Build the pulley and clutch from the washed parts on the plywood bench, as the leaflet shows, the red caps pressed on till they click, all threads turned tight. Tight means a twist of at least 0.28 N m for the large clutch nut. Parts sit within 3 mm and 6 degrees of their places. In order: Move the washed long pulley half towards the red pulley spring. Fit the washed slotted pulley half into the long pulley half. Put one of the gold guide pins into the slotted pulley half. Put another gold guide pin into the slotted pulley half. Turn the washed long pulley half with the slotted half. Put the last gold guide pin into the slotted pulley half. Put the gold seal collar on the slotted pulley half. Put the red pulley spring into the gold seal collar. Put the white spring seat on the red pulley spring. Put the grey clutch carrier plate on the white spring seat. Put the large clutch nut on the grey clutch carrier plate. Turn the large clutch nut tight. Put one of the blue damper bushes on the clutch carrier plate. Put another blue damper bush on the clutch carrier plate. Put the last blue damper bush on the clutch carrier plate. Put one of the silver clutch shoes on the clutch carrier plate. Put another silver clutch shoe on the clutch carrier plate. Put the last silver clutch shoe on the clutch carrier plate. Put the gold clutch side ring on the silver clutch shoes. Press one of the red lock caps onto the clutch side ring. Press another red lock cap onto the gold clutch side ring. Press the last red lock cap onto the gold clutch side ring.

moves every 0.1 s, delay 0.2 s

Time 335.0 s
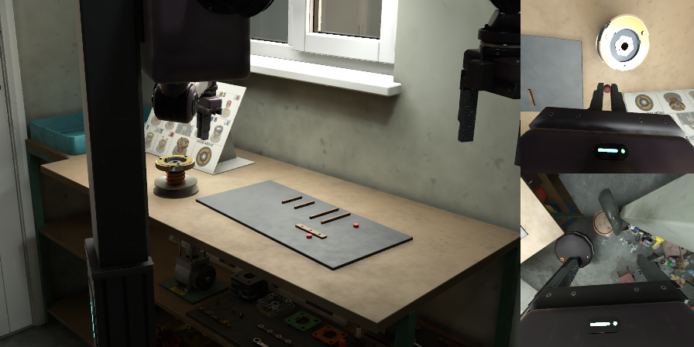C518 R578564465500600500533500406110e535447511 L451630720495600502426495567013e450581630

L487518503500487498500
L494513501
L498508499500499500500
L499504499
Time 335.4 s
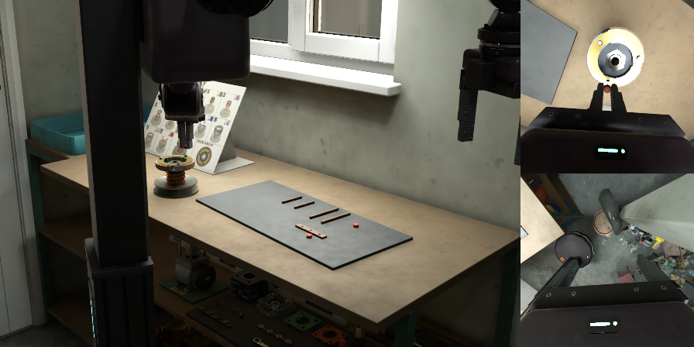C518 R578564465500600500533500406110e535447511 L443638723501600500409501542013e453580634

hold
L499501499
hold
hold
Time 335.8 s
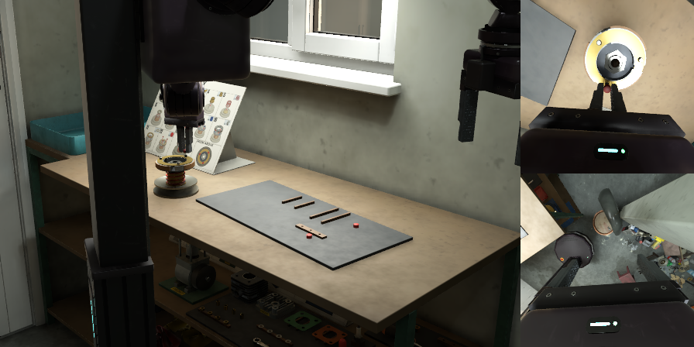C518 R578564465500600500533500406110e535447511 L443640723501600499409501542013e453580634

hold
hold
hold
L500499498
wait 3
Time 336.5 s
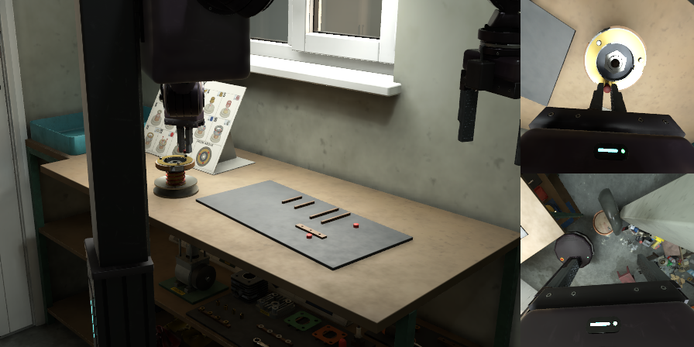C518 R578564465500600500533500406110e535447511 L443640722501600499409501542013e453580633

L499503499
L499507499
L499506499
L499503499
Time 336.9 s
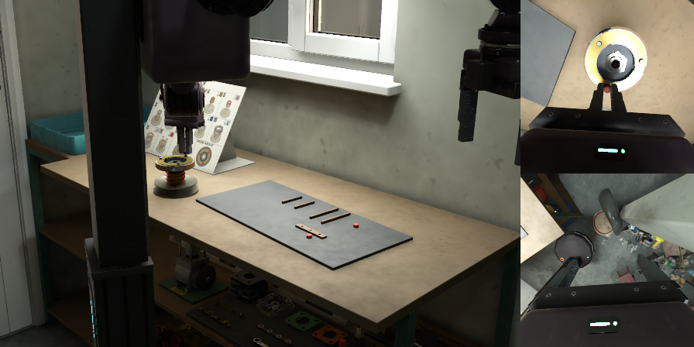C518 R578564465500600500533500406110e535447511 L443642722500600499409501542013e453580634

hold
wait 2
L499502499
L499504499
L499505499
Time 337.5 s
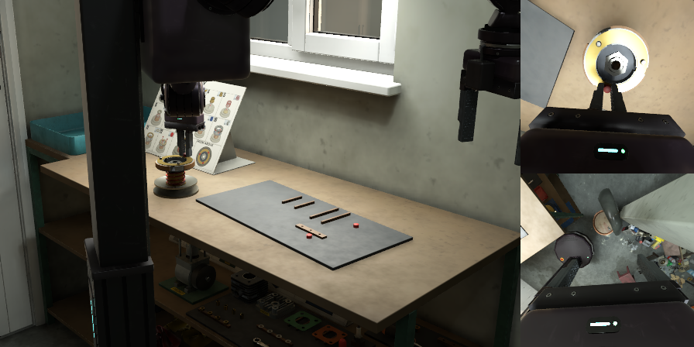C518 R578564465500600500533500406110e535447511 L443643722501600499409501542013e453580634

L499507499
hold
hold
L499504499
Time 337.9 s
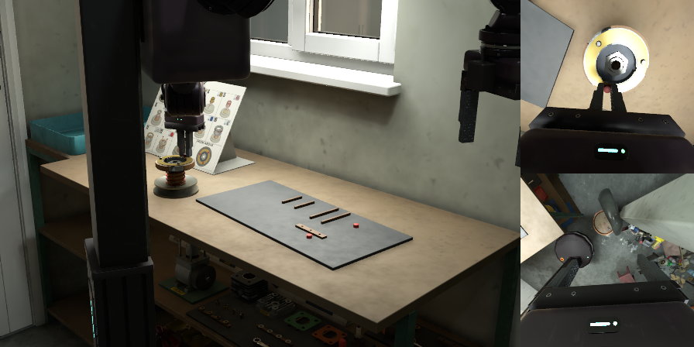C518 R578564464500600500533500406110e535447511 L443643722500600500409500542013e453579634

L499502499
L499500499
L499498499
L499497499
hold
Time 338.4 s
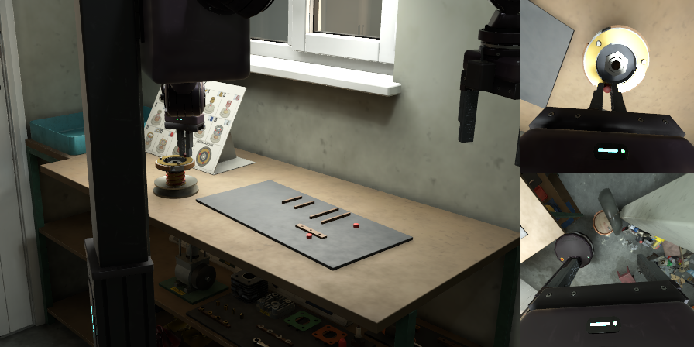C518 R578564465500600500533500406110e535447511 L443643722501600499409501542013e453580634

hold
L499498499
L499499499500500500513
hold
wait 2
